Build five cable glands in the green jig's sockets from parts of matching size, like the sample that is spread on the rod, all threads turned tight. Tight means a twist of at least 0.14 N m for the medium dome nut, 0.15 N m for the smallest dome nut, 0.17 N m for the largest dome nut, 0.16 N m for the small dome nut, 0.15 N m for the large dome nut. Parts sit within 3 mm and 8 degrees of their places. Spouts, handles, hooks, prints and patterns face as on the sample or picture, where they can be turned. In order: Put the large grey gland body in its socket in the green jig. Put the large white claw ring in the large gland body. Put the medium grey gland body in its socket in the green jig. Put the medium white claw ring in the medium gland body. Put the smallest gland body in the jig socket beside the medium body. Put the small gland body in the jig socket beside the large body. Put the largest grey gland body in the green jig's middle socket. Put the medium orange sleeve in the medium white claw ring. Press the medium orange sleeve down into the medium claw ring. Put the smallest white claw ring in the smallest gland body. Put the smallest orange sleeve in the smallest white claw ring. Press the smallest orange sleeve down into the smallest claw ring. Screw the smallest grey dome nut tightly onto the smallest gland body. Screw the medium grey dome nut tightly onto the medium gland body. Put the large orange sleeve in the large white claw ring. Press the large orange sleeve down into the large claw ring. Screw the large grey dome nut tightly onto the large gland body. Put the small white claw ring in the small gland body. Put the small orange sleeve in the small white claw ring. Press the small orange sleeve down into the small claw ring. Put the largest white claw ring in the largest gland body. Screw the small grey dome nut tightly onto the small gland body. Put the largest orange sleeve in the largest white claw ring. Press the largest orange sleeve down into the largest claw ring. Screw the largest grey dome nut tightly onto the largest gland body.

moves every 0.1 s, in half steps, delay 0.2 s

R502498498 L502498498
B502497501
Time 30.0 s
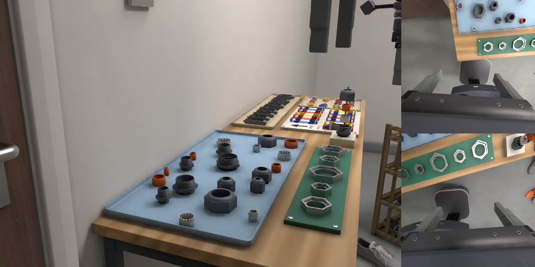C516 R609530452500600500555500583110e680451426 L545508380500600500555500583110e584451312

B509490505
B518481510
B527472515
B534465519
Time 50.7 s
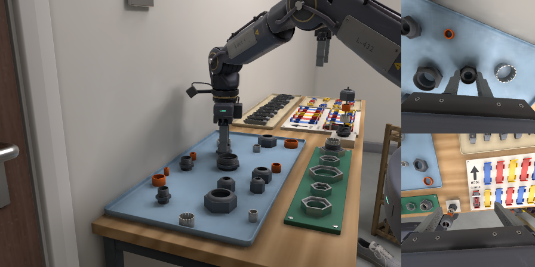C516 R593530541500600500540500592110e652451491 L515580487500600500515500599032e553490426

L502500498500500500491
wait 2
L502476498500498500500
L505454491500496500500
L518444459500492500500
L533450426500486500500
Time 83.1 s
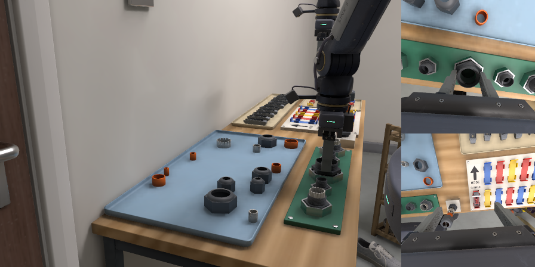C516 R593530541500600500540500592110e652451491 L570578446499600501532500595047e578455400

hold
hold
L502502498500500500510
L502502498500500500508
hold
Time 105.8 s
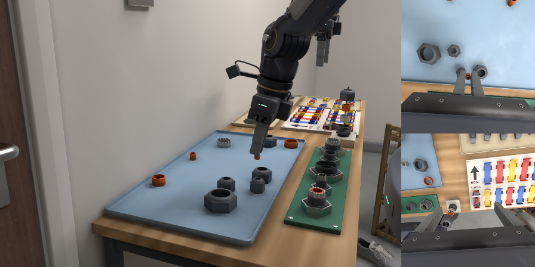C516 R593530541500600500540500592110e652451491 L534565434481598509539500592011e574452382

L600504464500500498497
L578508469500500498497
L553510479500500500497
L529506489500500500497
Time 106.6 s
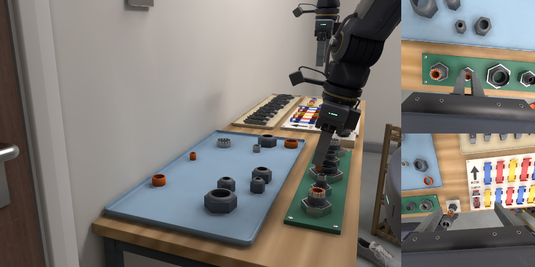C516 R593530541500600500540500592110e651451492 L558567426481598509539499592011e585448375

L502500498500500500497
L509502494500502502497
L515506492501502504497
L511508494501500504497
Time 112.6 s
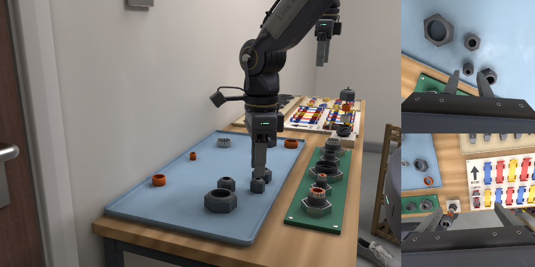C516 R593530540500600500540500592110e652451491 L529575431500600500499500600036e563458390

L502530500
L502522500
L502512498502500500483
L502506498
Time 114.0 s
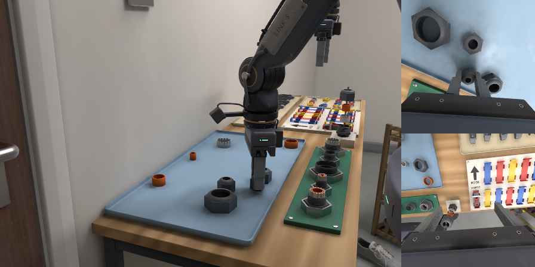C516 R593530541500600500540500592110e652451491 L529579431500600500499500600026e562460392

L543442487500476500500
L562462482500472500500
L576480480500468500500
L578492480500468500500
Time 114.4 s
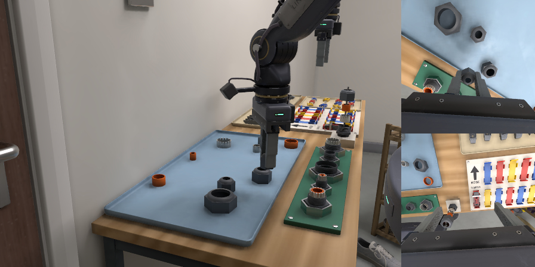C516 R593530541500600500540500592110e652451491 L540567428499600501480499598026e572453384

L574500480500468498500
L570504481500470498500
L554508485500478500500
L537510490500486500500
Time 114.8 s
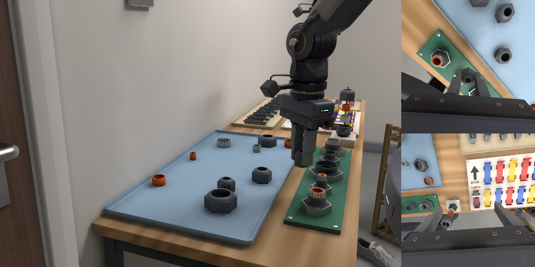C516 R593530541500600500540500592110e652451491 L554567425500600500460500592026e581449380

L519506495500492500500
hold
hold
hold
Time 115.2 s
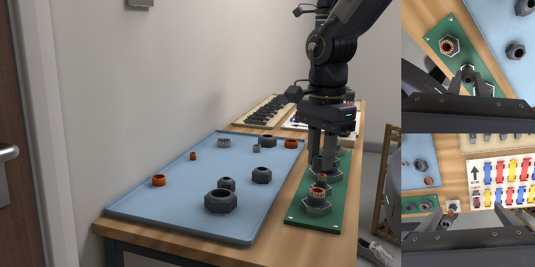C516 R593530541500600500540500592110e651451492 L559568424500600500454500589026e583449380

L508506501502500498500
L517512503
L512514502
L506514499
L502514500
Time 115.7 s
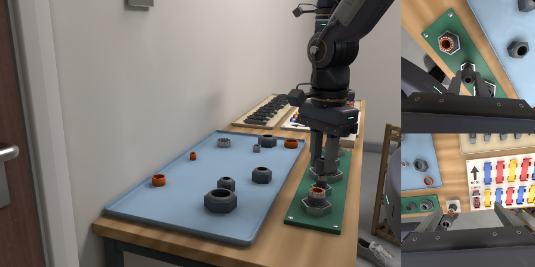C516 R593530541500600500540500592110e651451492 L561571425501600501454500589026e583449382

L502512498
L502512498
L502512498
L500514498
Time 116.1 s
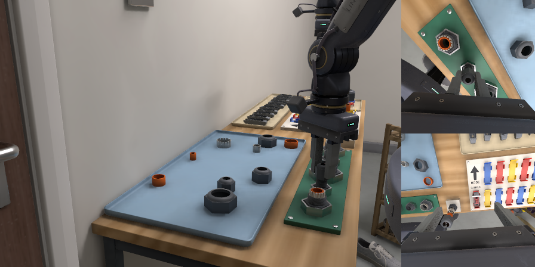C516 R593530541500600500540500592110e652451491 L561573425501600501454500589026e582450385

L500512498
L502506498
hold
hold
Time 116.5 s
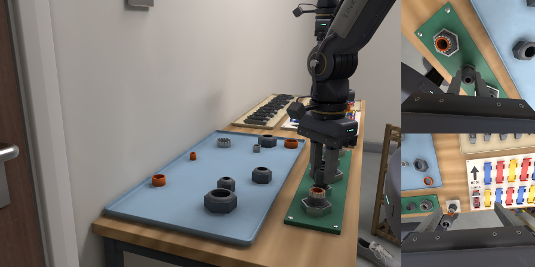C516 R593530541500600500540500592110e651451492 L561576425500600501454500589026e581451388

L502504498502544498500
L502504498502590500500
L502504498502606500500
L502504498502608500500
L502504498502608500500
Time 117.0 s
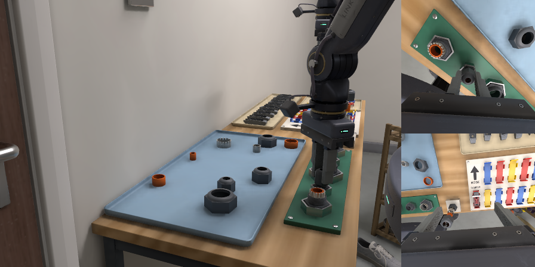C516 R593530541500600500540500592110e651451492 L561576425501600501504499600026e576451384

L502504498502610502500
L502504498502608502500
L502504500500608500500
L502502498500608500500
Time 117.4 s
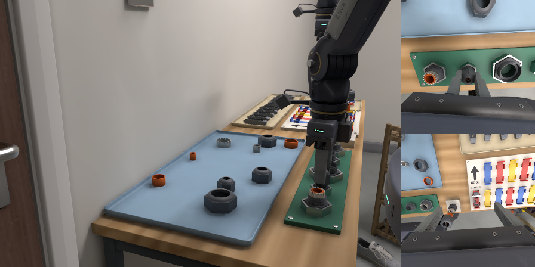C516 R593530541500600500540500592110e651451492 L561576425501600501567499574026e571453380

L502502498502608502500
L502502498502608502500
L502502498502610500500
L502502498502608500500
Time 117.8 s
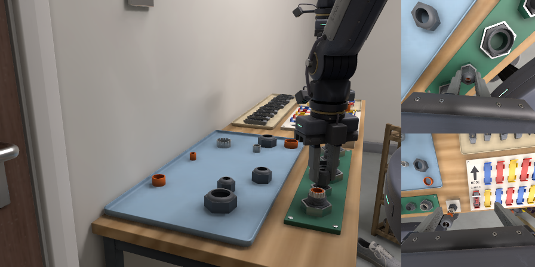C516 R593530541500600500540500592110e651451492 L561576425501600501600499503026e565455377

L502502498502608502500
L502502498502610502500
L502502498500610500500
L502502498500606500500
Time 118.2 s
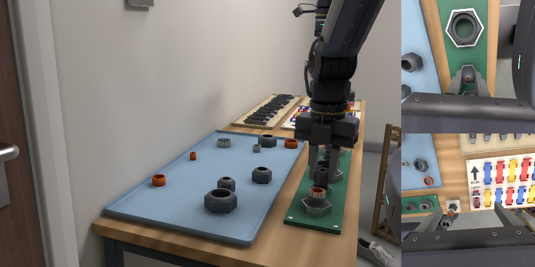C516 R593530541500600500540500592110e652451491 L561576425501600501564500423026e560458373

L502502498502608502500
L502502498502608502500
L502502498502598500512
L502502498500564500500
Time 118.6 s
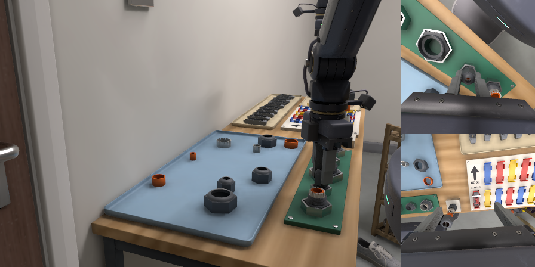C516 R593530541500600500540500592110e652451491 L561576425501600501499501400026e555461370

L502502498500524500500
hold
hold
hold
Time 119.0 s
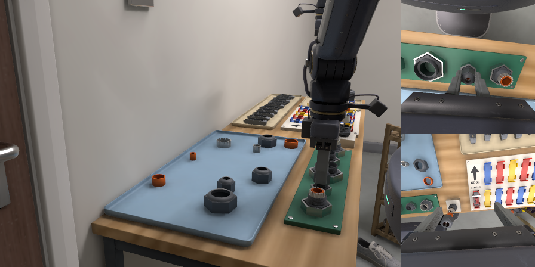C516 R593530541500600500540500592110e652451491 L561576425501600501462501408032e553462369

hold
hold
L502500500500456500500
L502500500500412500500
L502498500500394498500
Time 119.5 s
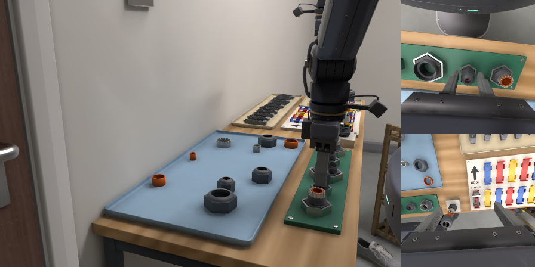C516 R593530540500600500540500592110e652451491 L561576425501600501483501401038e553462370

L502498498500392498500
L500498498498394500500
L500498498498394498500
L502500500500394498500
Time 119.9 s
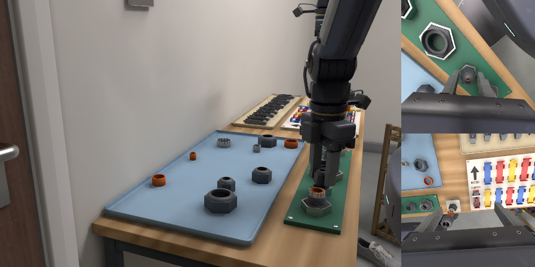C516 R593530541500600500540500592110e652451491 L561576425501600501560500420038e559458373

L502500498500396500500
L502498498498392500500
L502498498498394498500
L500498498500394498500
